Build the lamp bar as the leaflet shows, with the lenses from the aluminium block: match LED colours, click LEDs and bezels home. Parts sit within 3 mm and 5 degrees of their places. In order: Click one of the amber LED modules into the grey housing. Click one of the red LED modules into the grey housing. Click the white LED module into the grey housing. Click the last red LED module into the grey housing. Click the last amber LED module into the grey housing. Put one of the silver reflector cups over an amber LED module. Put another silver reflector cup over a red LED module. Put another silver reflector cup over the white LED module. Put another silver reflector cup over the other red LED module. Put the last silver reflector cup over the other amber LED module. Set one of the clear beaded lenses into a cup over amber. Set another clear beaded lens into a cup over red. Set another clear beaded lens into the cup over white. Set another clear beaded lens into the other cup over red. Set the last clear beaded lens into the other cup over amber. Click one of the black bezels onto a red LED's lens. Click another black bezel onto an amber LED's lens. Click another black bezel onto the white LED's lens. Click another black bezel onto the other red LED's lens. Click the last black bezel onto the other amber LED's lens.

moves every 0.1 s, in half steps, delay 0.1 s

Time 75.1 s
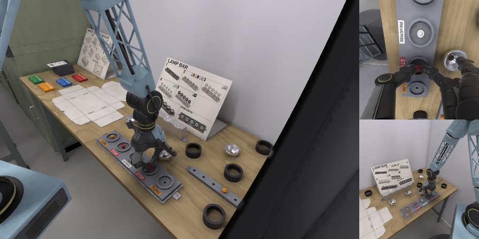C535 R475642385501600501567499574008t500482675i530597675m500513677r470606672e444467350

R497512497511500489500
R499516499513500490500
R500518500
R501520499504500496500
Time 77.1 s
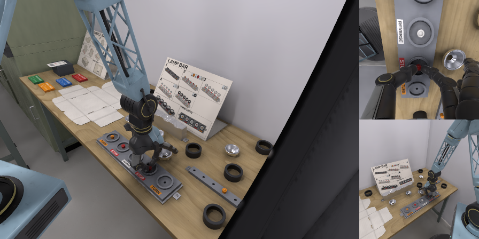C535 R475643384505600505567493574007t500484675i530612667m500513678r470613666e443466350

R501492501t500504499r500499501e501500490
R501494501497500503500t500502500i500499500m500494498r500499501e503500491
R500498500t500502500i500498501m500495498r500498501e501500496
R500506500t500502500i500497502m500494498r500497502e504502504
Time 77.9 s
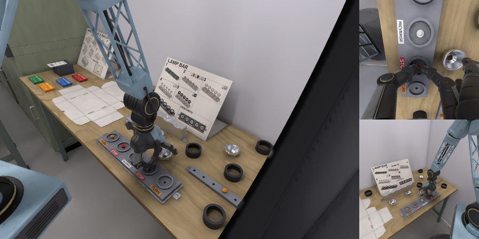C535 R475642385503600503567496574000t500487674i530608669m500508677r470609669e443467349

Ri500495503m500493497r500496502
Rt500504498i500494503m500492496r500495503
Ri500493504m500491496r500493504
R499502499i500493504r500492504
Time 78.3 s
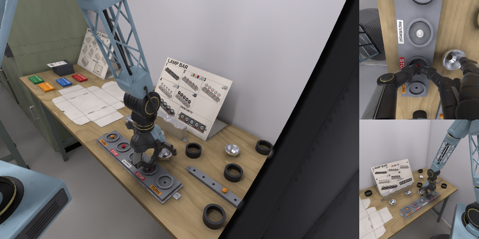C535 R476642385503600503567496574000t500488674i530602673m500508676r470603672e443467349

R499506499i500494503
R497510497i500496502r500495502
R497512497i500497501
R497514497
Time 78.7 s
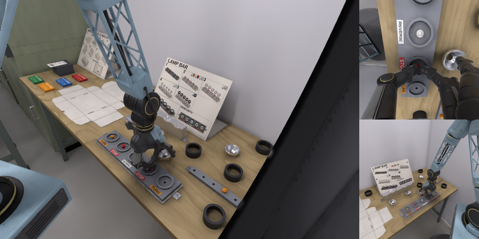C535 R475643385503600503567495574000t500488673i530596676m500508676r470596675e444467350

hold
Rr500499501
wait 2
R497502497t500502500i500501500m500492497r500500499
R497492497t500497501i500510495m500499499r500510495
R499488499t500490502i500520489m500509501r500517491
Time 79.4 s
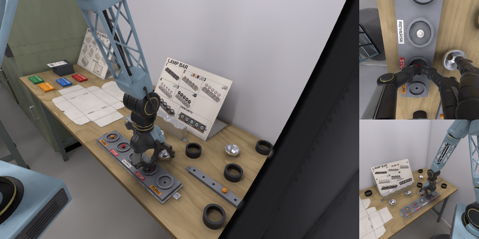C535 R475642384503600503567496574000t500488673i530600674m500509676r470600674e443467349

R499486499t500486503i500519489m500514502r500523486
Rt500488502i500516489m500514502r500518488
Ri500513490r500514489
R501500501i500510492r500508493
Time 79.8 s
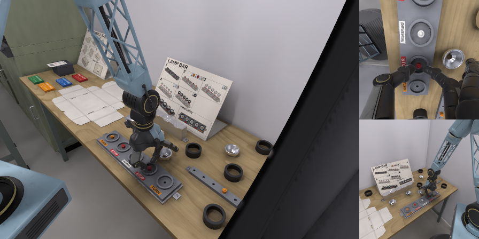C535 R475640384503600503567496574024t500475676i530621660m500523678r470622660e442466348

hold
Rr500505496
R500492500r500503497
R500476500r500505496
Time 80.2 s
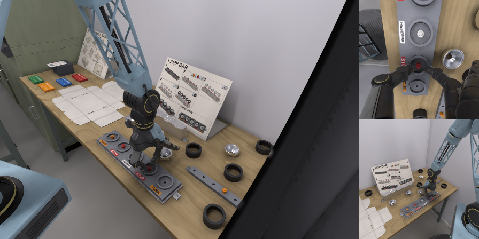C535 R475640384503600503567496574026t500474676i530624657m500523678r470623658e442465347

R510462496r500502498
R532454490r500501499
R559462482
R582478476
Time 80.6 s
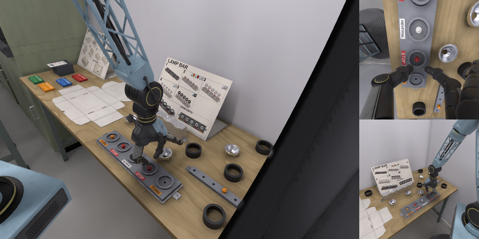C535 R481632383503600503567496574026t500474676i530624657m500523678r470624657e438462341

R596496470
R604506467499500501500
R607508467
R606508469
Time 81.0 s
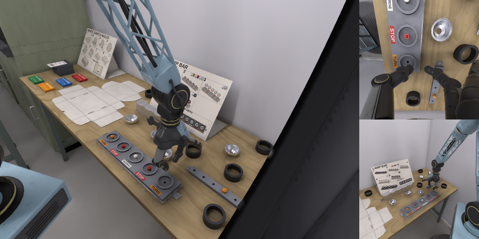C535 R501632376501600503567497574026t500474676i530625657m500523678r470624657e449466337

R604508467497502500500
R604510467
R606510469
R603508469
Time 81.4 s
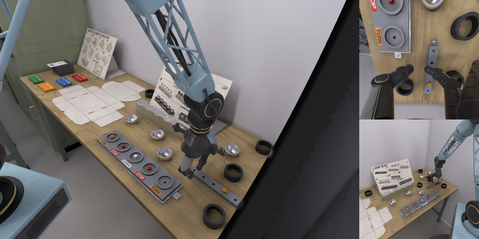C535 R525634369501600501568499573026t500474676i530625657m500523678r470624657e461473335

R597512469499500499500
R590518470e558540484
R572530478500500500500
R549542484
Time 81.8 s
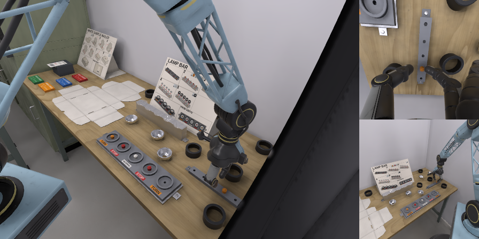C535 R541637363500600501568500574026t500474676i530625657m500523678r470624657e473480331

R525546494
R510540498
R500526500
hold
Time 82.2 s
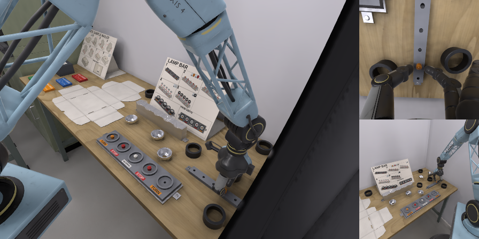C535 R544645362500600501568499574026t500474676i530625657m500523678r470624657e479486332

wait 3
R500500500
hold
hold
R500502500t500503500m500497500
Rt500505500m500495500
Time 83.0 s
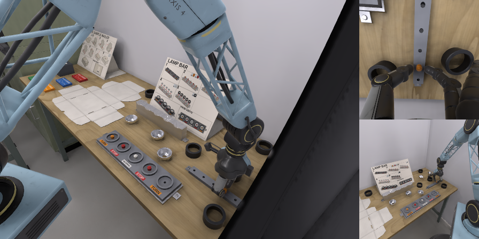C535 R544645362501600501568499574026t500474676i530625657m500523678r470624657e479486332

hold
R500500500t500505500m500495500
Rt500505500m500495500
Rt500505500m500495500
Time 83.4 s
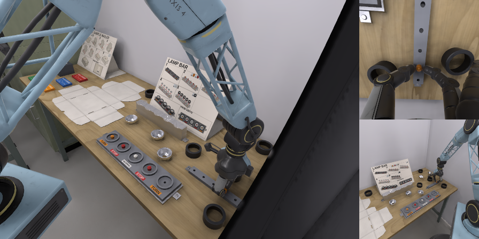C535 R544646363501600501568499574015t500479676i530625657m500518678r470624657e479486332

Rt500502500m500495500
R500500500t500502499m500496498r500499501
Rt500505498i500497503m500492496r500494505
Rt500506497i500492507m500490495r500493506
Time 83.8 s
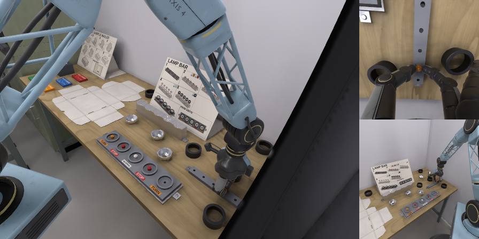C535 R544646363501600501568499574012t500481676i530624657m500516678r470623658e479486332

Ri500491508m500491496r500492506
Rt500507498i500491507m500491497r500492506
Rt500507498i500491507r500492506
R500496500i500492505r500492505
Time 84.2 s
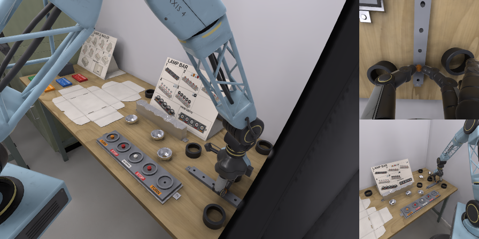C535 R544646362501600501568499574011t500482676i530614666m500515678r470613666e479486332

R500488500i500493505r500492505
R500476500r500492505
R494464500i500495503r500492505
R477458503i500499501r500492505
